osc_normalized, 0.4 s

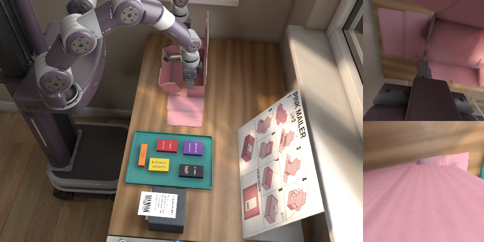R 499 -10 819, 6 1 -100, -1 -100 -1, 0. L 441 227 838, 1 0 -100, -1 -100 0, 0. Base. Camera 472 -904 1766, 0 60 -80, 100 5 4

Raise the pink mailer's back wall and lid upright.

[0.000, 0.000, 0.000, 0.000, 0.000, 0.000, 1.00, 0.202, -0.003, -0.123, 0.000, 0.000, 0.000, 1.00, 0.000, 0.000, 0.000]
